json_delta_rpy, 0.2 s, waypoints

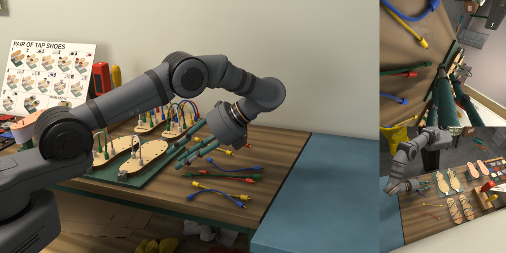R 511 -166 45, -22 77 -60, -92 4 39, 35. Base. Camera -461 -703 598, 82 42 -39, 43 -90 -6

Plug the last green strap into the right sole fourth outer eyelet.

{"arm": {"position": {"x": -0.1, "y": -2.5, "z": -0.5}, "rotation": {"roll": 0.1, "pitch": 0.0, "yaw": -0.1}, "grip": 0.27}, "base": {"forward": 0.1, "left": -31.8, "turn_left": 0.0}}
